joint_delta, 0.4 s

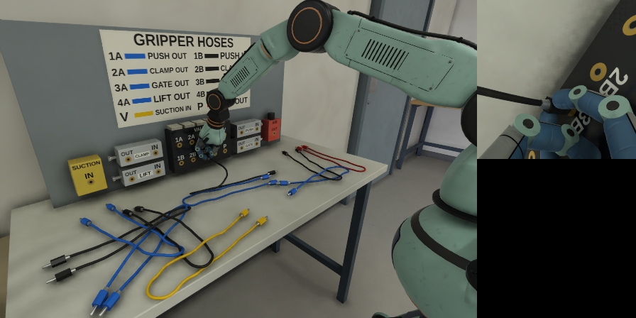R joints -10 54 66 -11 29 19, 712 117 63, 41 0 -91, 91 0 41, 19, tips 0 28 102, 11 -2 142, -12 -2 142. Torso joints 281. Base. Camera -55 592 413, 72 -59 -37, -64 -77 -1

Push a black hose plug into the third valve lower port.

R500499500499499501514t500500500i511507497m489508497 B500500500
